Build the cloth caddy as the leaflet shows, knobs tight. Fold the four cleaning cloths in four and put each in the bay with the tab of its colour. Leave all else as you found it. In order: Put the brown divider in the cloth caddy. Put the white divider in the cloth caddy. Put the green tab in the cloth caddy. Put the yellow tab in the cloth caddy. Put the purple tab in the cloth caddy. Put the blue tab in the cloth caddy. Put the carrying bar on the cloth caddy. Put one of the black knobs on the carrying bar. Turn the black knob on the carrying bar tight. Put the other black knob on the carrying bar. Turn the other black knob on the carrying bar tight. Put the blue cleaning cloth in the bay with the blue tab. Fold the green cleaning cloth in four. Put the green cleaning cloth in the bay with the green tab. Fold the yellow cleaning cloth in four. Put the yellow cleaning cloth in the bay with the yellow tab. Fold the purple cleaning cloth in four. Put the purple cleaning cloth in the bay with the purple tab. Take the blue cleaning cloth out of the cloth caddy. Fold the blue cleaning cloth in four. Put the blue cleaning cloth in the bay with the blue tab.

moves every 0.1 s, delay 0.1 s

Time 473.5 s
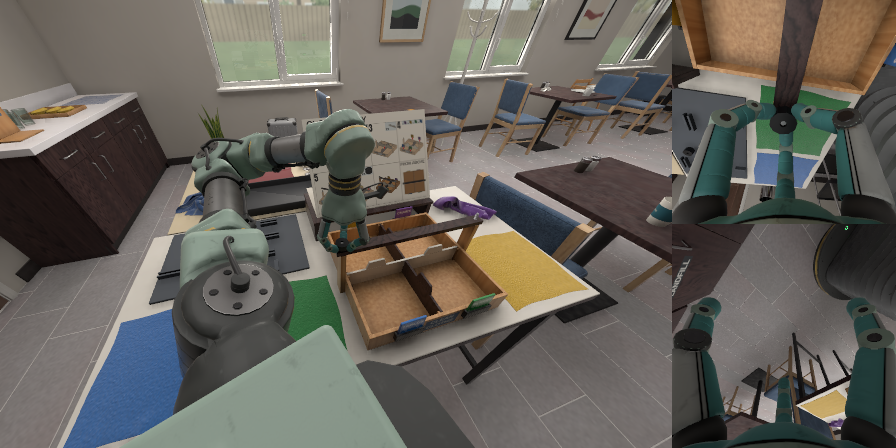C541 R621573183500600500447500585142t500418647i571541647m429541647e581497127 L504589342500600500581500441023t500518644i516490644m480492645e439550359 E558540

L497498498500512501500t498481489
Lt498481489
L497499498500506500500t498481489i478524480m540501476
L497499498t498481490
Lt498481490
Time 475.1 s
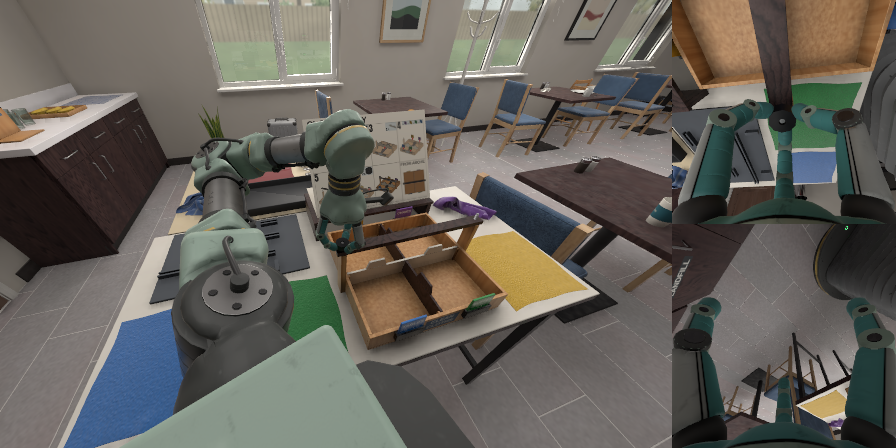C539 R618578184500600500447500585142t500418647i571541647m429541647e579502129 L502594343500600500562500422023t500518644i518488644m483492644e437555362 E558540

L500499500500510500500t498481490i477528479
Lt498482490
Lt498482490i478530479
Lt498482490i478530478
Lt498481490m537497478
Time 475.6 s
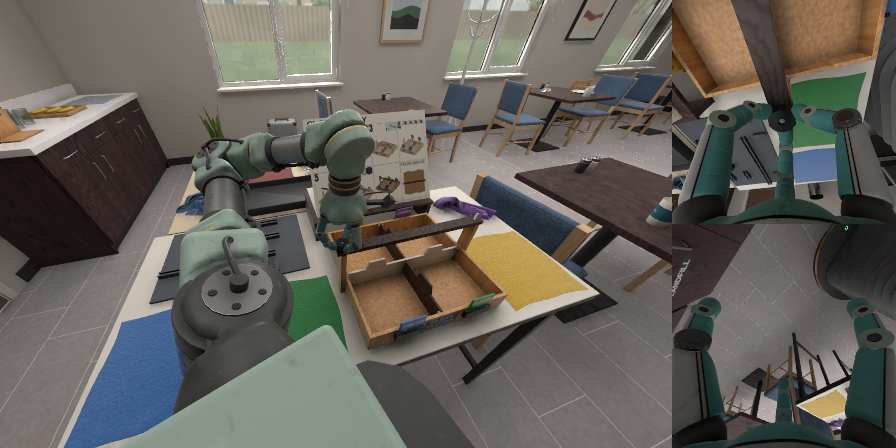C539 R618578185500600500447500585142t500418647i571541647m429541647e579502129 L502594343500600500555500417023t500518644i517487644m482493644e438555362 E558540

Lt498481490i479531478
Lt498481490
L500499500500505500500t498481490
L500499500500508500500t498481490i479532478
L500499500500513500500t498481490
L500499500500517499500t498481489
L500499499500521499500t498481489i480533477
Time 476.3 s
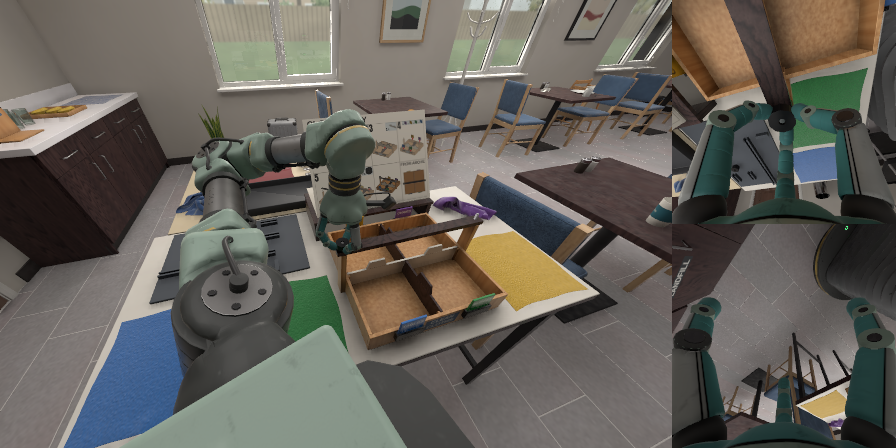C539 R618578185500600500447500585142t500418647i571541647m429541647e579502129 L502594343499600500550500413023t500518644i517487644m482494644e438555362 E558540

L500499499500522500500t498481489m537496479
L500499499500520500500t498481489i480534477
L500499499500517500500t498481489
Lt498481489i481536477m537494480
Lt498481489
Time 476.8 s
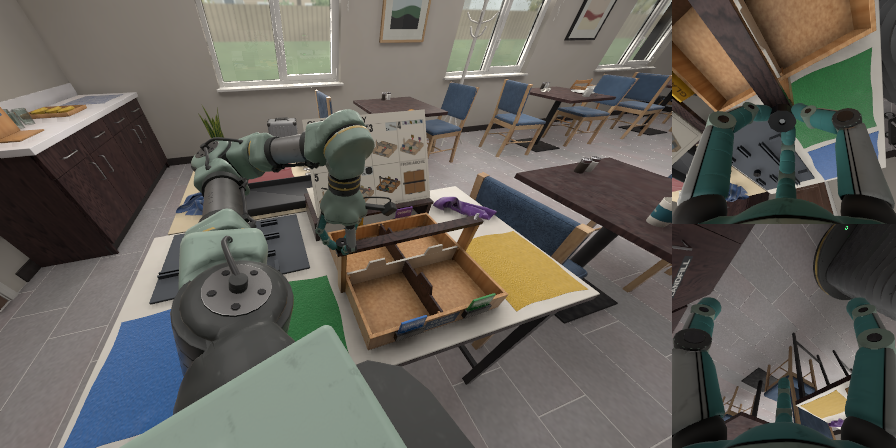C539 R618578184500600500447500585142t500418647i571541647m429541647e579502129 L502594343500600500529500404023t500518644i515485644m481496644e437555362 E558540

Lt498481489
Lt498480489
Lt498480489
Lt498480489
Lt499485492i484530483m530495486
Lt500495498i493510496m511499497
Lt500501500i501500500m499500500
Lt500502500i502500500m499498500
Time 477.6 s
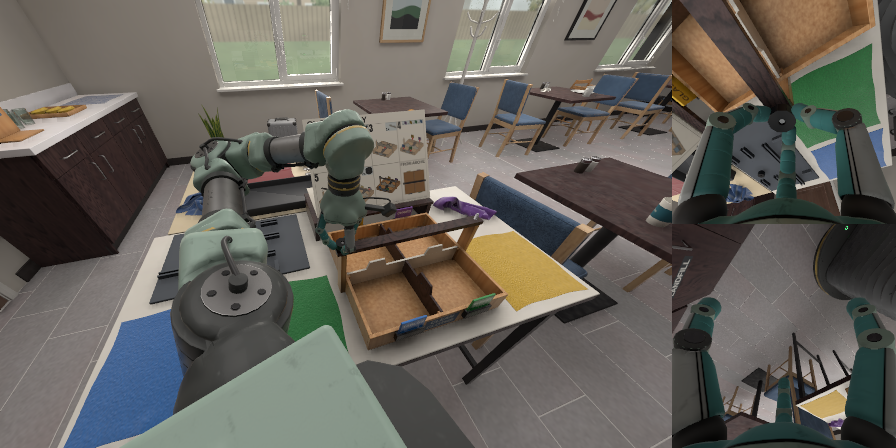C539 R618578184500600500447500585142t500418647i571541647m429541647e579502129 L502594343500600500528500404024t500518644i515484644m481497644e437555362 E558540

Lt500503500i504500500m498497500
Lt500504500i505500500m498496500
Lt500508501i509499501m493492501
Lt500508502i510500502m492490502
Lt500507502i507501502m496491502
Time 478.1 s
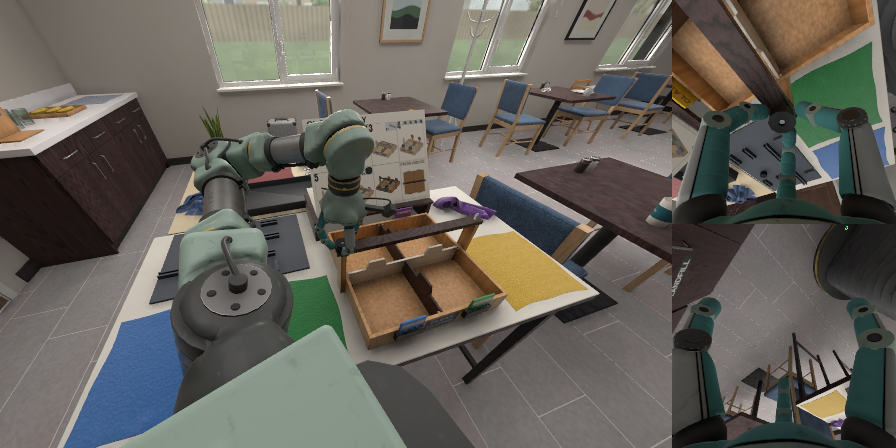C539 R618578184500600500447500585142t500418647i571541647m429541647e579502129 L502594343500600500526500403038t500526645i522482645m474492645e437555362 E558540

Li503502501
Li501501501
hold
Lt500501500
hold
Li501501500
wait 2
L499495500
L499490500500499500500i500499500m500499500
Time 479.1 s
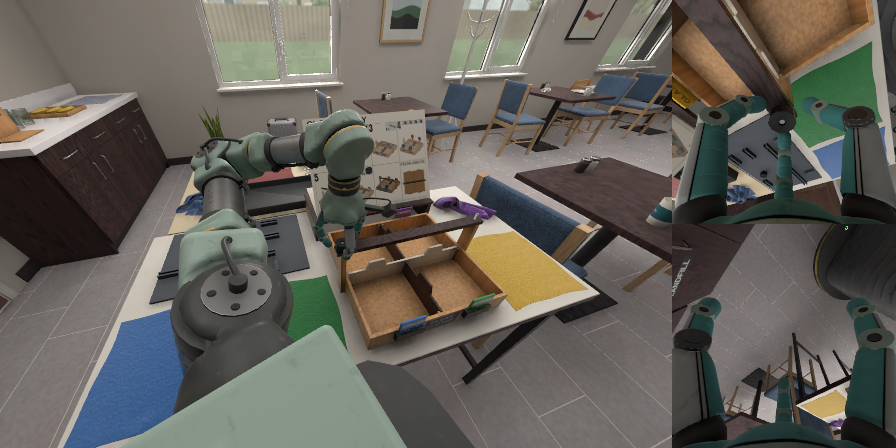C539 R618578184500600500447500585142t500418647i571541647m429541647e578502129 L502594343500600500525500403048t500532646i528484647m472485647e437555362 E558540

L498484501500497500500
L497480501500496500500t500501500i501499500
L494478502500494500500
L491479504500491500500
L485483508500486500500
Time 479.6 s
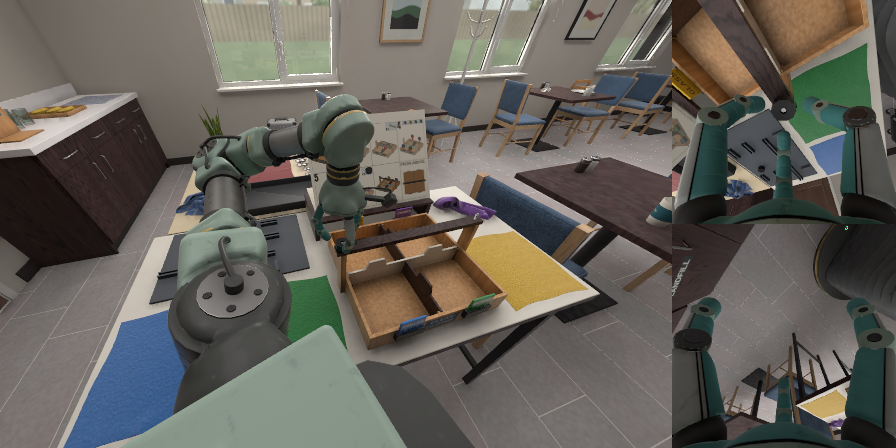C539 R618578184500600500447500585142t500418647i571541647m429541647e578502129 L501587344500600500531500405050t500533646i529483647m472484647e438554362 E558540

L479489511500480500500
L473495514500477500500
L469498516500475500500e465496482
L468500517500474500500e464497480
L468501517500474500500e465499479
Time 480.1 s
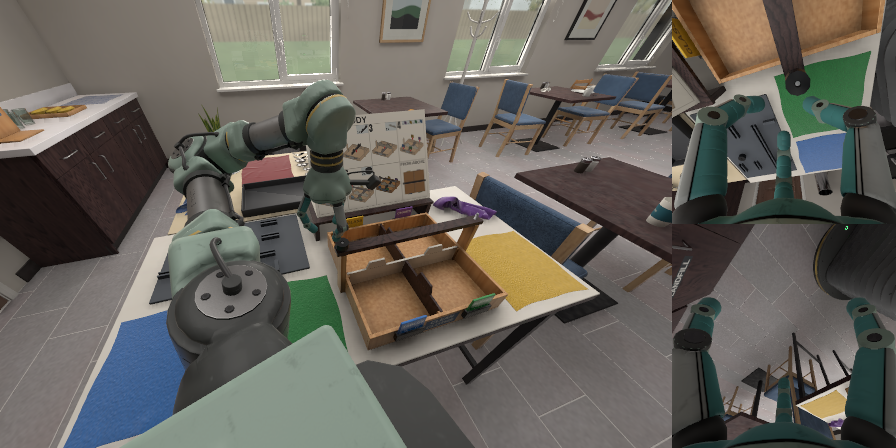C539 R618578184500600500447500585142t500418647i571541647m429541647e578502129 L492585349500600500556500417050t500533646i529483647m472484647e427552356 E558540

L468501517500473500500
L468502517500473500500
L468502518500473500500
L467502517501474500500
L467501517501474500500
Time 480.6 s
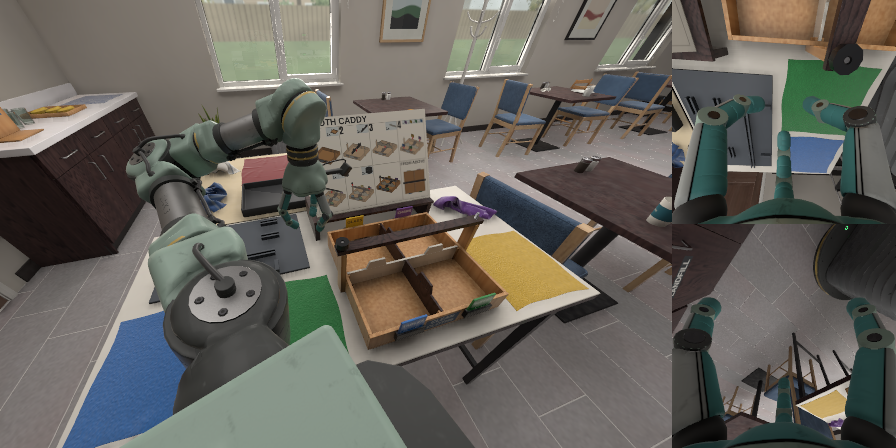C539 R618577184500600500447500585142t500418647i571541647m429541647e578502129 L481585355500600499579499439050t500533646i529483647m472484647e417551349 E558540

L467501517501474500500
L468502517500474500500e479502480
L468503517500474501500
L468505517500474500500
L468507516500474501500
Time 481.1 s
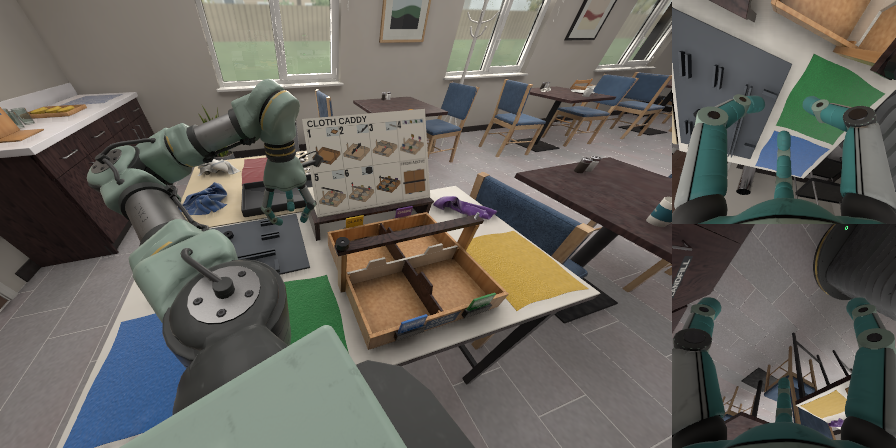C539 R618577185500600500447500585142t500418647i571541647m429541647e579502129 L468587363500600500596500472050t500533646i529483647m472484647e406551339 E558540

L467510514500474500500
L468511514501474500500
L468513513501474500500
L468513513501473500500e488508484
L468513513500473500500e489509485
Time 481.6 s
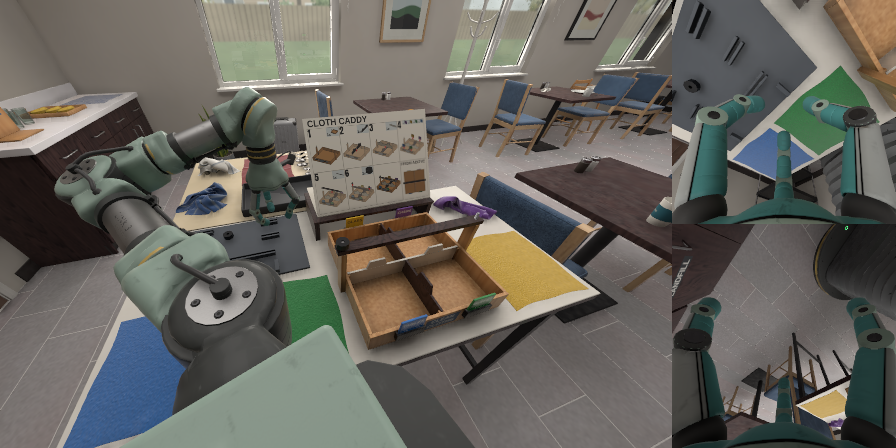C539 R618577185500600500447500585142t500418647i571541647m429541647e579502129 L456591369500600500600500506050t500533646i529483647m472484647e400552332 E558540

L468513513500474500500e490512487
L468514513500474501500e491510488
L468514513500474501500
L467514513500474501500
L468513513501474500500
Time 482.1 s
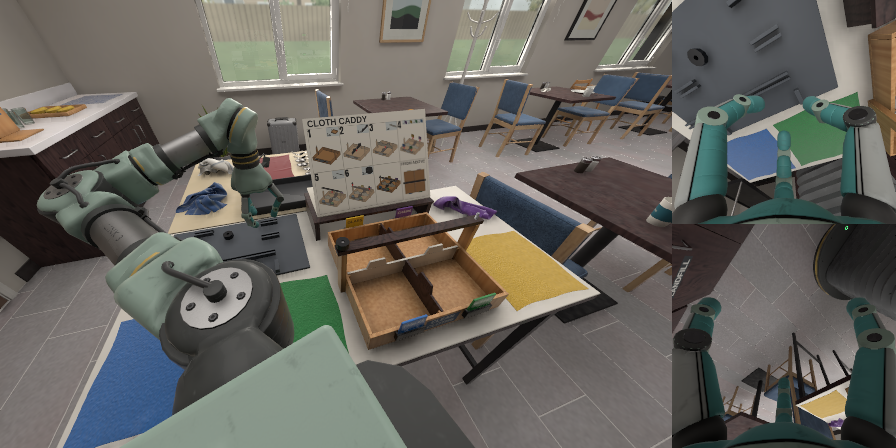C539 R619577185500600500447500585142t500418647i571541647m429541647e579502129 L444597374500600499592500539050t500533646i529483647m472484647e396556327 E558540

L467513513501474500500
L468513513501474500500
L468514513500474500500e497511494
L468514513500474500500e497511494
L468514514500474500500e499513497
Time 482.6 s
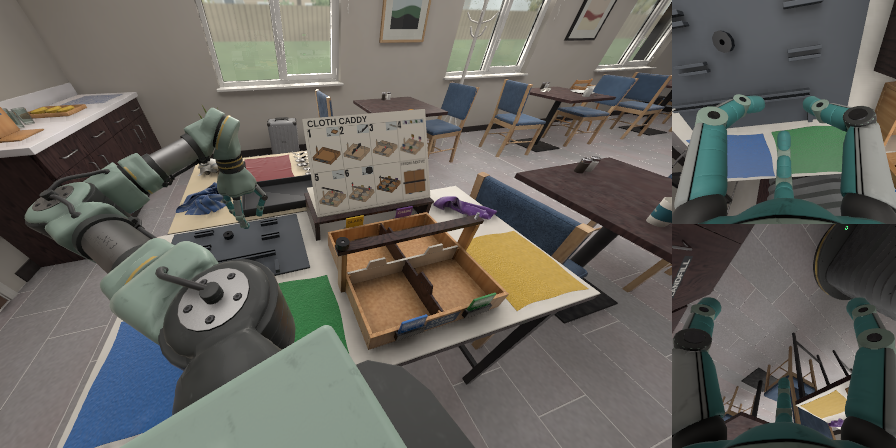C539 R619577185500600500447500585142t500418647i571541647m429541647e579502129 L432602379500600500573500568050t500533646i529483647m472484647e394559323 E558540

L469513513500473500500
L470513512500473501500
L472513511501473501500e498503496
L475512510501474501500
L478511509501474500500
